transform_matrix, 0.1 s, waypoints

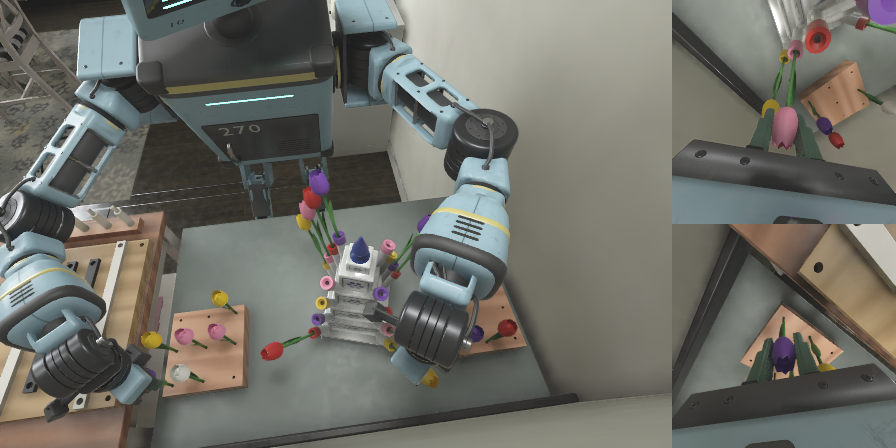R 593 -266 156, -1 -1 -100, -64 -77 1, 27. L 628 261 252, -2 16 -99, -64 76 14, 28. Base. Camera 719 117 853, -53 3 -85, 12 99 -3
right matrix: 0.767 -0.641 -0.007 0.593 -0.641 -0.767 -0.007 -0.266 0.000 0.010 -1.000 0.156; gripper: 0.027
left matrix: -0.771 -0.636 -0.023 0.628 -0.630 0.759 0.164 0.261 -0.087 0.141 -0.986 0.252; gripper: 0.028
base: 0.000 0.000 0.000

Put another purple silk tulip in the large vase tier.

right matrix: 0.768 -0.641 -0.005 0.594 -0.641 -0.768 -0.006 -0.266 -0.001 0.008 -1.000 0.206; gripper: 0.026
left matrix: -0.772 -0.636 -0.022 0.628 -0.630 0.759 0.165 0.261 -0.088 0.141 -0.986 0.255; gripper: 0.054
